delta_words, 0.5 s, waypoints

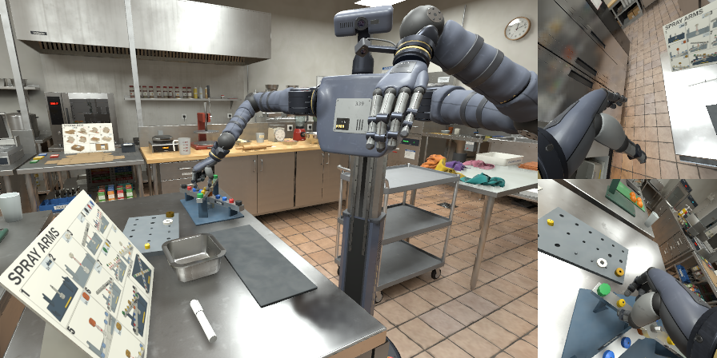R -276 357 1178, 0 100 0, -100 0 -7, 14, tips 15 26 124, 15 67 125, 7 44 66, -10 42 57, -21 40 53. L 205 64 517, 0 100 0, 60 0 80, 96, tips 15 12 123, 21 -106 124, 4 -106 125, -13 -107 122, -28 -104 102. Base. Camera 1392, 0 26 97, 100 -1 0

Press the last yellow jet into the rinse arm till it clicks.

R left 35 up 42 near 81 ccw 8 open 1t500499500i499501500m500500507r500497507l501499505 L right 0 B500500500
